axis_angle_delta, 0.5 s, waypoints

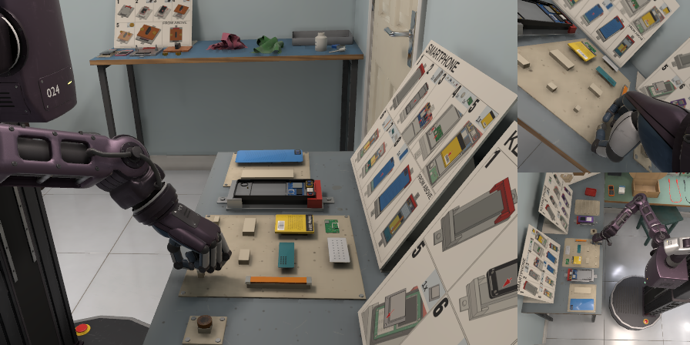R 437 -267 811, -3 0 -100, 100 5 -3, 7, tips 15 26 90, 15 54 92, 6 37 62, -9 33 56, -18 33 50. Base. Camera 610 -838 1234, -13 90 -41, 99 12 -4

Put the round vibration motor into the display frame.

position: 0.0 0.0 0.0; gripper: 0.2; thumb: 0.0 0.1 -0.1; index: 0.1 -0.6 -0.1; middle: 0.0 0.0 -0.1; ring: 0.0 0.0 -0.1; little: 0.0 0.0 0.0
base: 0.0 0.0 0.0
